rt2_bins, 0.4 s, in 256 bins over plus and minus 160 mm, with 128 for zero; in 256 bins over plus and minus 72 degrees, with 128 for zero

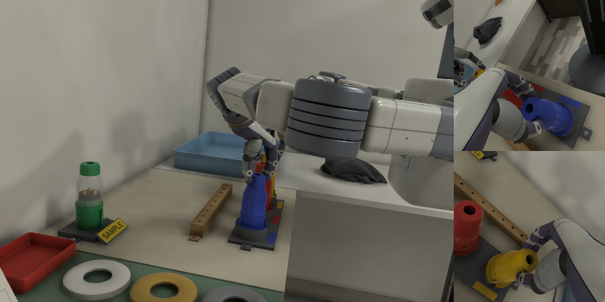R 447 -145 932, 0 1 -100, 99 12 0, 36, tips 14 21 124, 24 71 126, 6 73 126, -10 43 56, -22 42 51. L 452 95 933, 1 0 -100, 59 81 1, 36, tips 16 -21 124, 25 -71 126, 7 -72 126, -10 -43 56, -22 -42 50. Camera 374 938 1171, 17 -96 -21, -98 -20 9

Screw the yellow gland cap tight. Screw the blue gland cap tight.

0 128 128 128 128 127 78 200 127 128 128 128 129 128 128 129 128 128 128 128 128 128 128 128 128 128 128 128 77 202 129 127 128 128 128 128 128 127 128 128 128 128 129 128 129
